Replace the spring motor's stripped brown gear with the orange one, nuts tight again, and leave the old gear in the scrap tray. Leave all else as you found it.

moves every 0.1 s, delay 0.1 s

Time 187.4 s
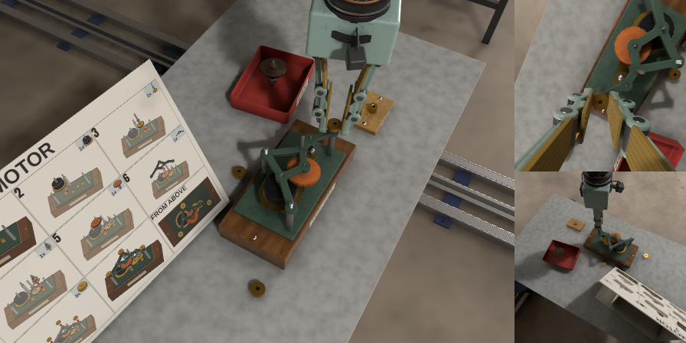C554 R532668406500600500404500527023e535499488

R500500500500541500500
R500500500500541500500
R500500500500542500500
R500500500500542500500
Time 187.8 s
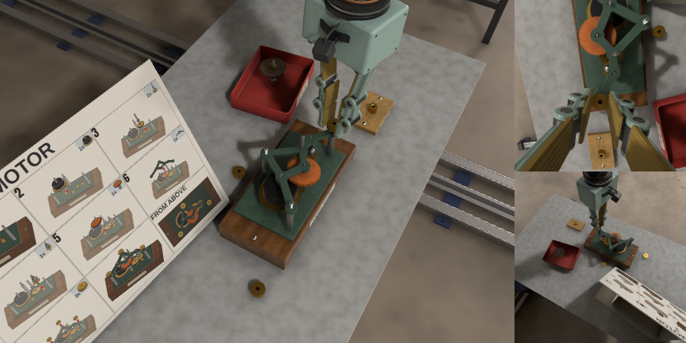C554 R532668406500600500436500577023e535499488

R500500500500542500500
R500500500500542500500
R500500500500542500500
R500500500501542500500
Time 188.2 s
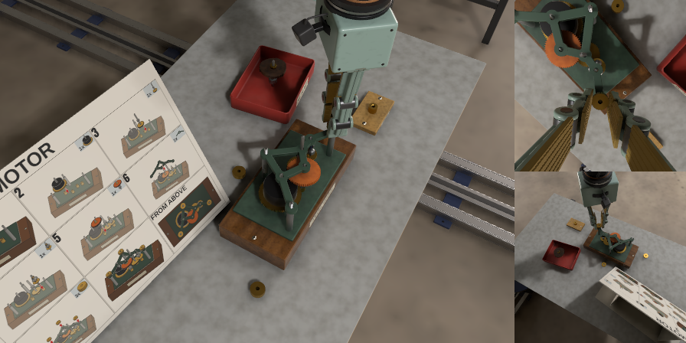C554 R532668406500600500492500600023e535499488

R500500500500542500500
R500500500500542500500
R500500500500541500500
R500500500500542500500
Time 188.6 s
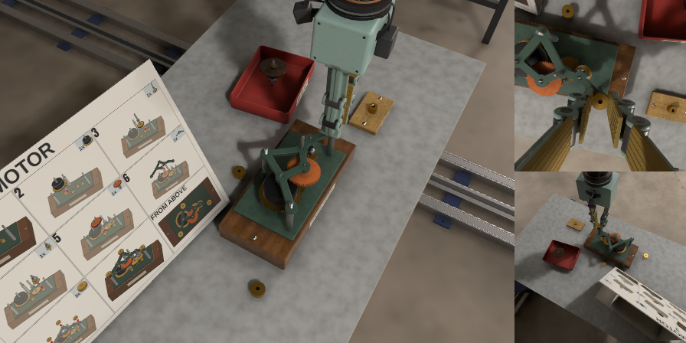C554 R532668406500600500551500586023e535499488

R500500500500542500500
R500500500500542499500
R500501500500539500510
R500501500500524500508
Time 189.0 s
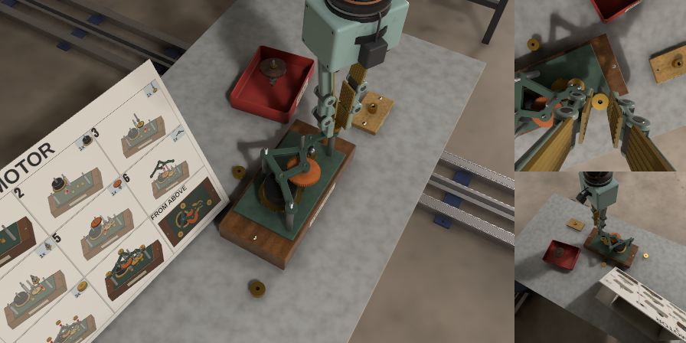C554 R532669406500600500591500541023e535500488

hold
R500500500500501500500
R500499500499496500500
R500499500499481500500
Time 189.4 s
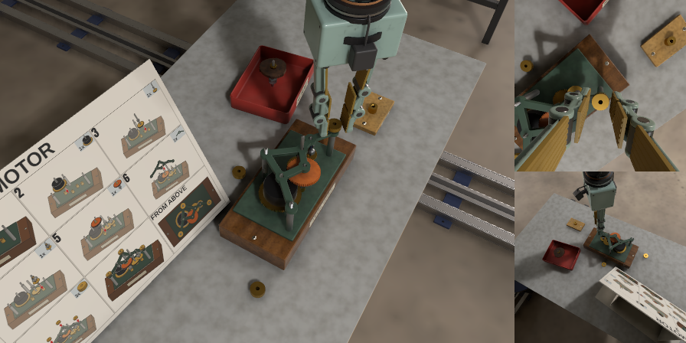C554 R532669406500600500598500520032e535500488

R500500500500466500500
R500500500500459500500
R500501500500458500500
R500499500500458500500
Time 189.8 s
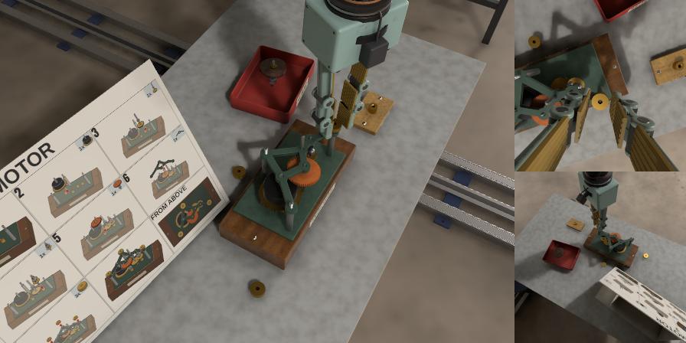C554 R532669406500600500582500557032e535499488

R500500500500458500500
R500500500500458500500
R500500500500458500500
R500500500500458500500
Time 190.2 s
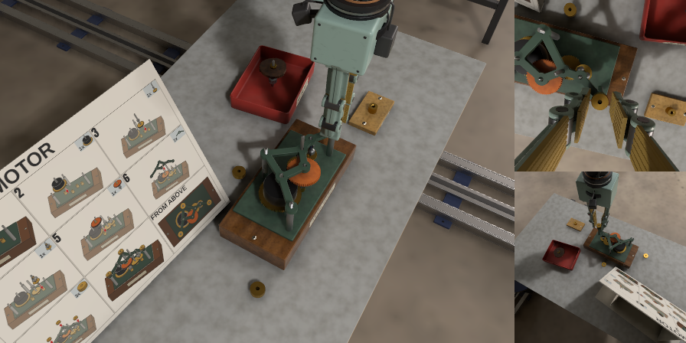C554 R532669406500600500534500594032e535499488

R500500500500458500500
R500500500500458500500
R500500500500458500500
R500500500500458500500
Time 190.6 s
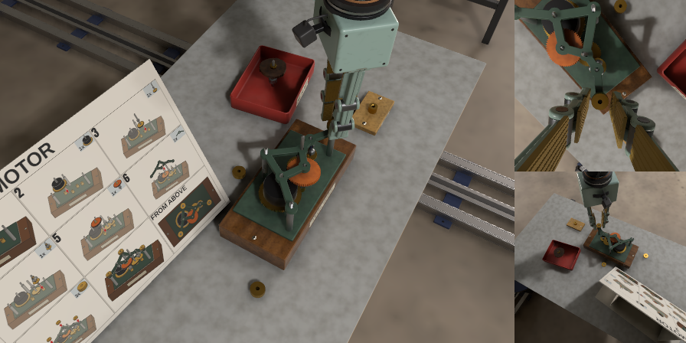C554 R532669406500600500473500596032e535499488

R500500500500459500500
R500500500500459500500
R500500500500458500500
R500500500500458500500
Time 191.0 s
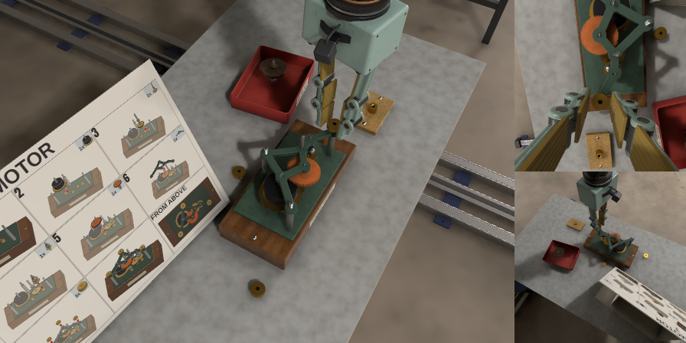C554 R532669406500600500423500564032e535499488

R500500500500458500500
R500500500500459500500
R500500500500458500500
R500500500500458500500
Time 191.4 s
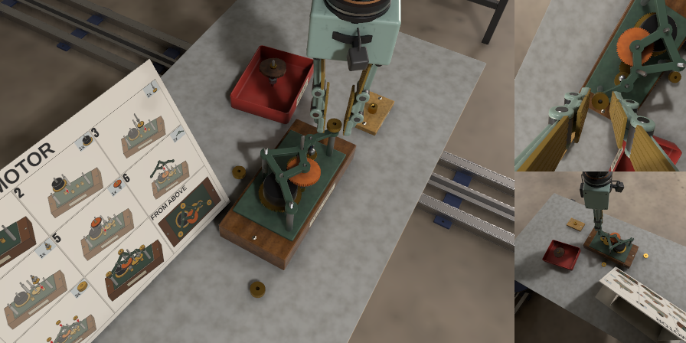C554 R532669406500600500400500508032e535499488

R500500500500458500500
R500499500500459500500
R500500500500459500500
R500500500500458500500
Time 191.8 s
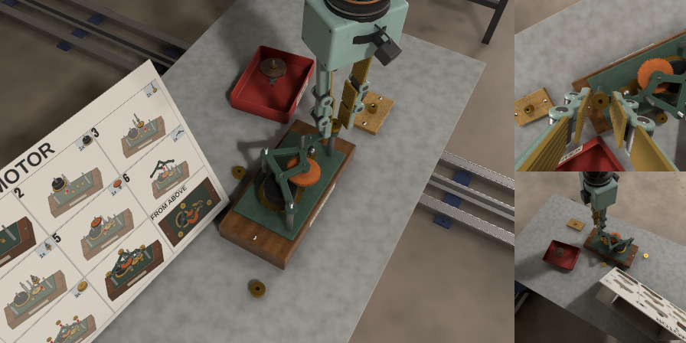C554 R532668406500600500414500449032e535499488

R500500500500458500500
R500500500500458500500
R500500500500458500500
R500500500500458500500
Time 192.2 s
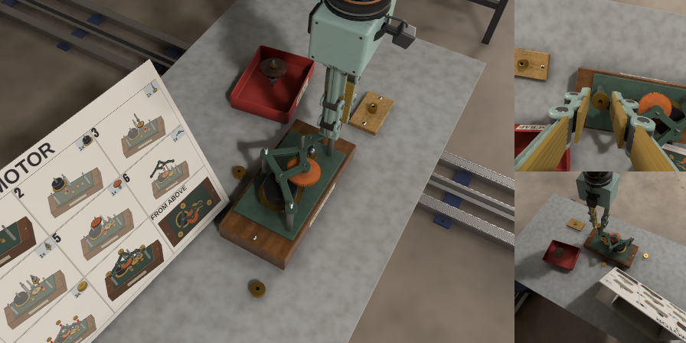C554 R532668406500600500459500409032e535499488

R500500500500459500500
R500500500500459500500
R500500500500458500500
R500500500500458500500
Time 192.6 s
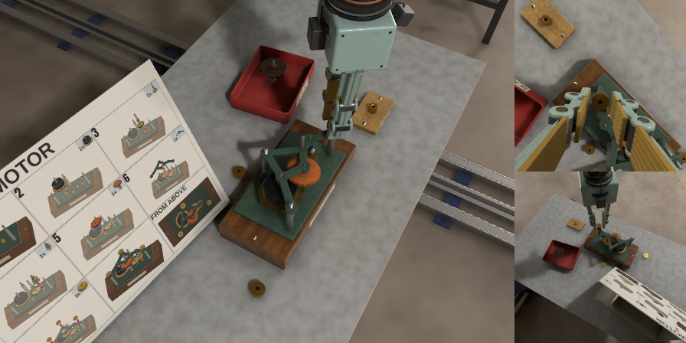C554 R532669406500600500518500402032e535500488

R500500500500458500500
R500500500500458500500
R500500500500459500500
R500500500500459499500
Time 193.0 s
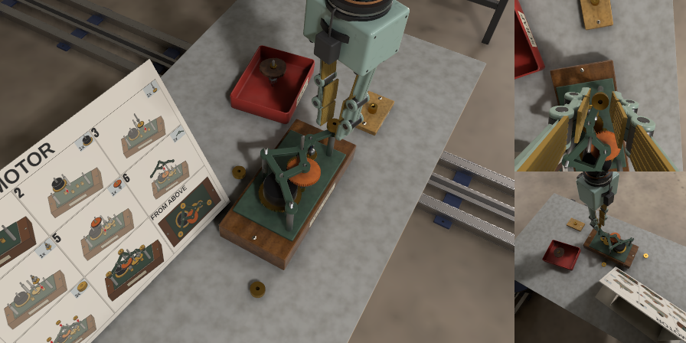C554 R532669406500600500572500430032e535499488

R500500500500464499487
R500500500500478500500
R500500500500491500500
hold
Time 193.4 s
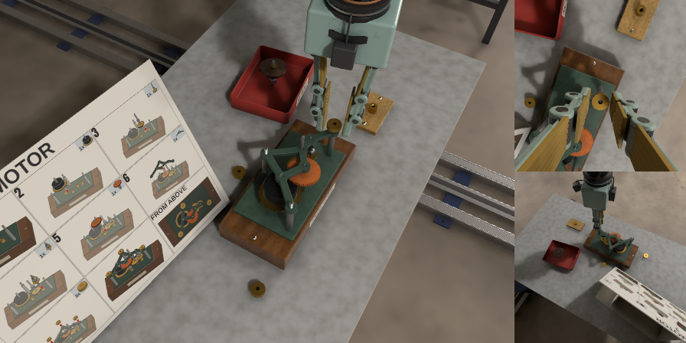C554 R532669406500600500596500472029e535499488

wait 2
R500500500500500500493
hold
R500500500500500500504
hold
R500500500500501500500
R500500500500514500500
R500500500500530500500
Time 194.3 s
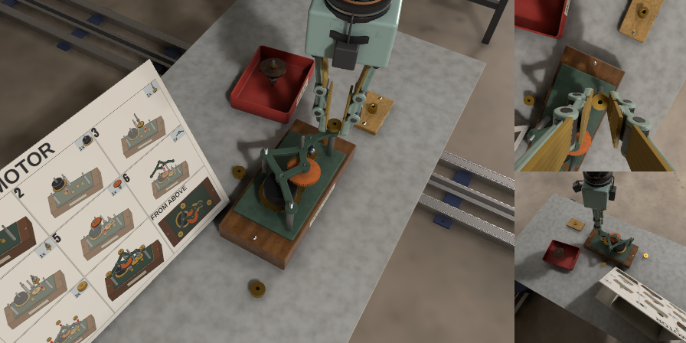C554 R532669406500600500596500474024e535500488

R500500500500540500500
R500500500500542500500
R500500500500543500500
R500500500500542500500
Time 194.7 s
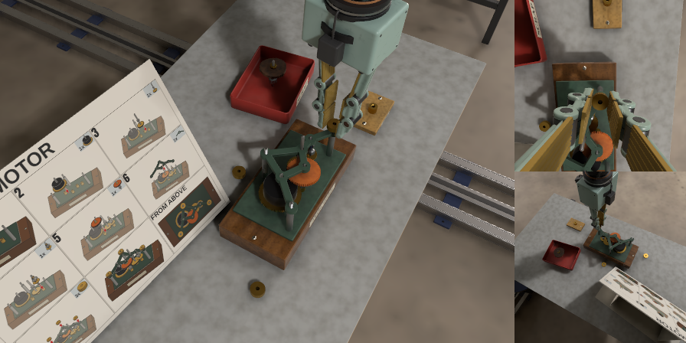C554 R532669406500600500571500430024e535499488

R500500500500542500500
R500500500500542500500
R500500500500542500500
R500500500500542500500
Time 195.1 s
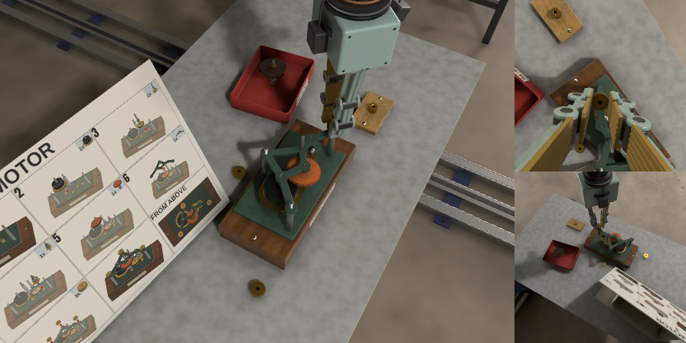C554 R532669406500600500517500402024e535499488

R500500500500542500500
R500500500500543500500
R500500500500542500500
R500500500500542500500
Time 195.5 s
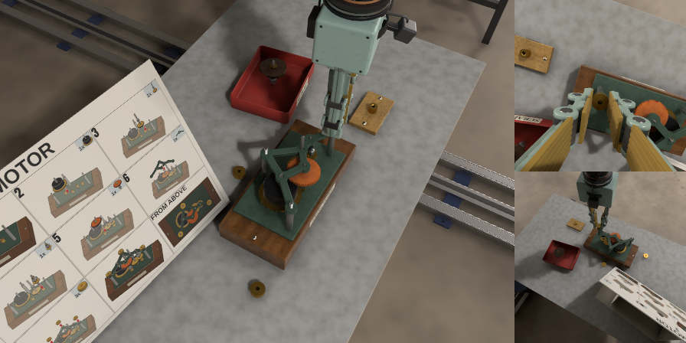C554 R532669406500600500457500410024e535499488

R500500500500542500500
R500500500500542500500
R500500500501542500500
R500500501501542500500
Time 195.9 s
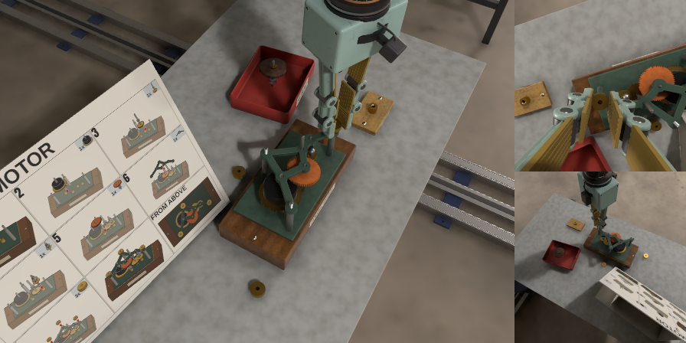C554 R532669406500600500413500451024e535499488

R500500501500543500500
R500500501499543500500
R500500501500542500500
R500500500501542500500
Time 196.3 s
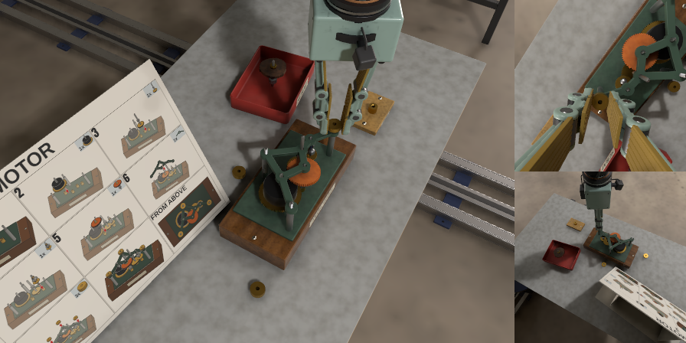C554 R532669406500600499401500511024e535499488

R500500500501542500500
R500500501500542500500
R500500501500542500500
R500500500500542500500
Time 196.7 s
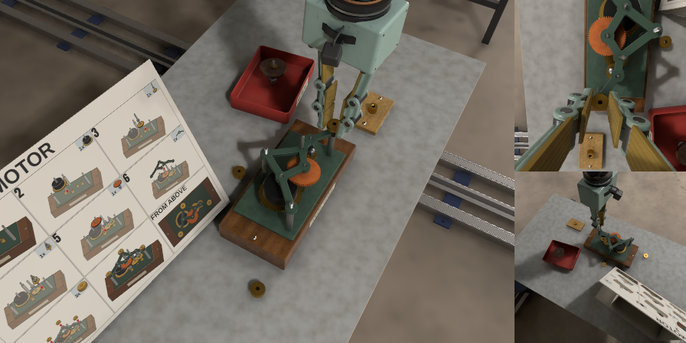C554 R532669406500600500425500566024e535499488

R501500500500542500500
R500500500500543499500
R500500500500542499500
R500500500500538500510
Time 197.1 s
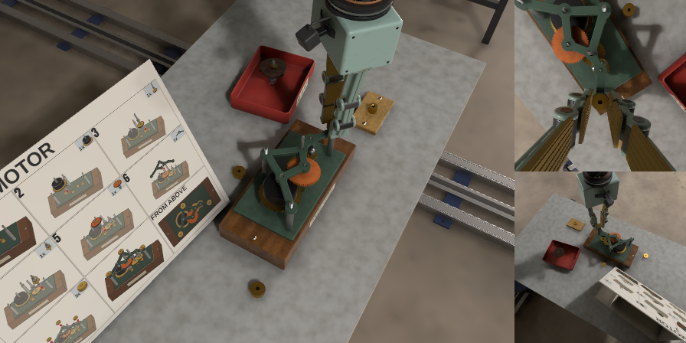C554 R532669406500600500478500597024e535499488

R501500500500524501508
hold
hold
R500500500500495499500
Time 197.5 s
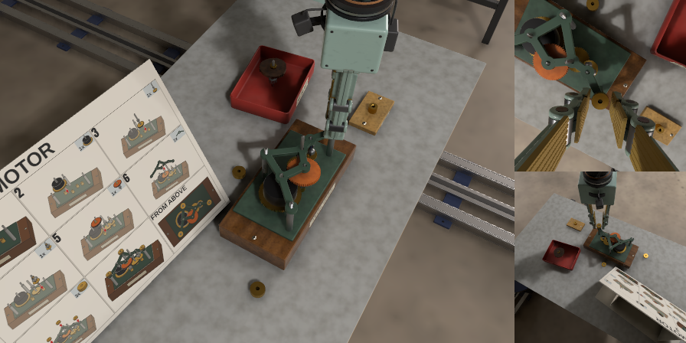C554 R532669406500600500514500599032e535499488

R499500500500481500500
R499500500500466500500
R501500500500459500500
R500500500500458500500
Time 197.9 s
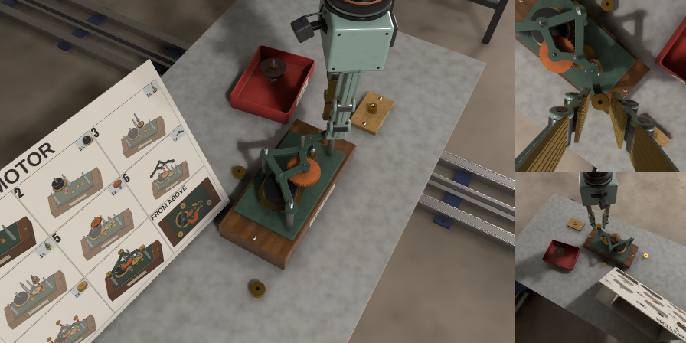C554 R532669406500600500489500599032e535499488

R500500500500458500500
R500500500500458500500
R500500500500458500500
R500500500500458500500
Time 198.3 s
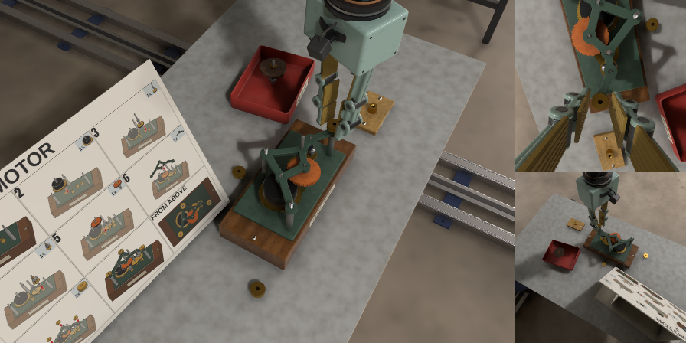C554 R532669406500600500433500575032e535499488

R500500500500458500500
R500500500500458500500
R500500500500458500500
R500500500500458500500
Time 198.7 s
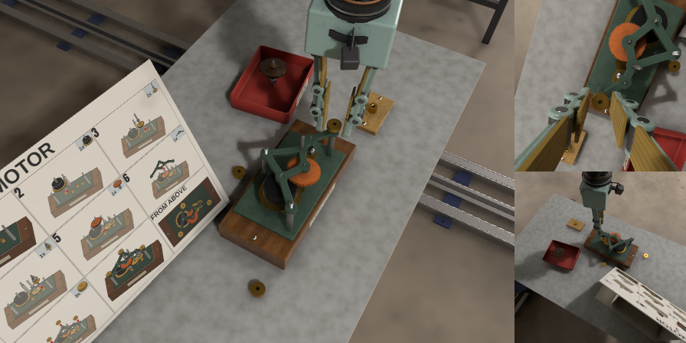C554 R532669406500600500403500522032e535499488

R500500500500458500500
R500500500500458500500
R500500500500459500500
R500500500500458500500
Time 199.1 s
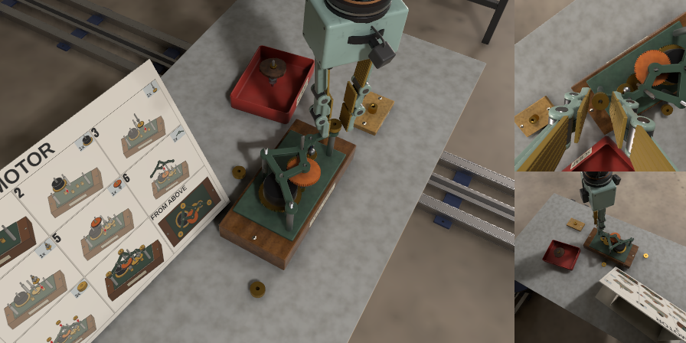C554 R532669406500600500408500462032e535499488

R500500500500458500500
R500500500500458500500
R500500500500459500500
R500500500500458500500
